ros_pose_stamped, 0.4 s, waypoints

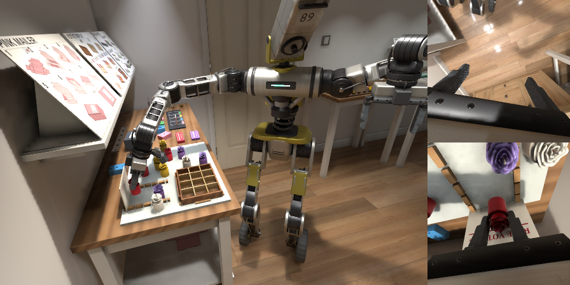R 563 -456 91, 25 -33 -91, 80 59 0, 36. L 330 331 303, 0 0 -100, 0 100 0, 110. Base. Camera 1065 116 597, -81 -37 -46, -38 92 -7
right_pose: {position: {x: 0.5634, y: -0.4563, z: 0.0909}, orientation: {x: 0.441, y: 0.872, z: -0.093, w: 0.189}}
right_gripper: {position: 0.0361}
left_pose: {position: {x: 0.3296, y: 0.3314, z: 0.3033}, orientation: {x: -0.001, y: 1.000, z: 0.000, w: 0.000}}
left_gripper: {position: 0.1100}
base: {forward: 0.0000, left: 0.0000, turn_left: 0.000}

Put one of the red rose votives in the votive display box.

right_pose: {position: {x: 0.5502, y: -0.4168, z: 0.1410}, orientation: {x: 0.441, y: 0.872, z: -0.094, w: 0.189}}
right_gripper: {position: 0.0341}
